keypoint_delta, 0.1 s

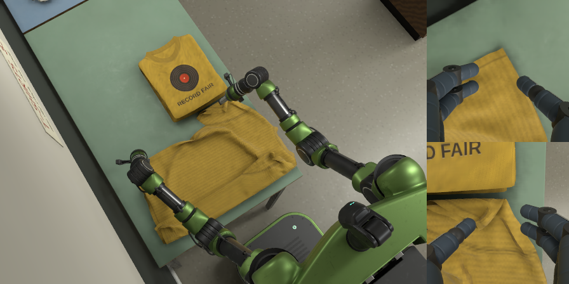R 48 1823 768, -19 95 25, 81 0 59, 52, tips 0 -35 145, 12 34 146, -12 34 147. L -338 1823 452, -26 97 0, -2 0 100, 44, tips 0 31 145, 12 -30 146, -12 -30 147. Base. Camera 2715, -1 96 29, 100 1 0

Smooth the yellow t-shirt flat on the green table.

R500509500497501498504501503t500500500i500500500m500500500 L500509500499500504499500495t500500500i500500500m500500500 B500500500
